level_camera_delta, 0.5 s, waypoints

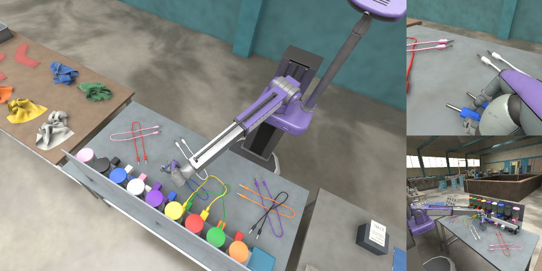R -149 1273 610, -54 83 15, 35 7 93, 0, tips 15 38 121, 17 63 122, 7 32 76, -8 28 68, -16 30 59. Base. Camera 1309, 5 83 56, 100 -6 0

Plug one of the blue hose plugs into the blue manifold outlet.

R502362503506477518500t504523490i503476492m500501495r500500494l499501498 B500500500
